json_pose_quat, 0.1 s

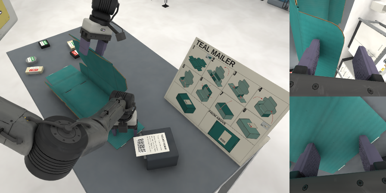R 449 -51 15, 0 1 -100, 100 2 0, 70. L 334 101 287, -33 -34 -88, -61 -63 48, 60. Base. Camera 549 -547 751, -3 68 -73, 100 4 0
{"right": {"position": [0.449, -0.051, 0.015], "rotation": [0.002, -0.699, -0.715, -0.002], "gripper": 0.070}, "left": {"position": [0.334, 0.101, 0.287], "rotation": [0.228, 0.899, -0.362, -0.092], "gripper": 0.060}, "base": [0.000, 0.000, 0.000]}

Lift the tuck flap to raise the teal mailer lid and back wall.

{"right": {"position": [0.447, -0.052, 0.007], "rotation": [0.001, -0.698, -0.716, -0.002]}, "left": {"position": [0.377, 0.146, 0.284], "rotation": [0.193, 0.907, -0.365, -0.080]}}
